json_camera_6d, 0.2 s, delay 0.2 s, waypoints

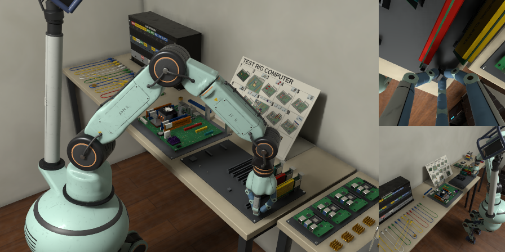R 219 263 1235, 0 85 52, 59 42 -69, 12, tips 0 -15 147, 12 7 147, -10 7 147. Base. Camera 891, 0 -85 -52
{"arm": {"position": [0.219, 0.263, 1.235], "rotation": [0.809, -0.308, 0.500, 0.588, 0.424, -0.689], "gripper": 0.012, "thumb": [0.000, -0.015, 0.147], "index": [0.012, 0.007, 0.147], "middle": [-0.010, 0.007, 0.147]}, "base": [0.000, 0.000, 0.000]}

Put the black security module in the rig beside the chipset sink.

{"arm": {"position": [0.219, 0.258, 1.231], "rotation": [0.803, -0.305, 0.512, 0.595, 0.423, -0.683], "gripper": 0.000, "thumb": [0.000, -0.007, 0.143], "index": [0.004, 0.000, 0.142], "middle": [-0.003, 0.001, 0.141]}, "base": [0.000, 0.000, 0.000]}
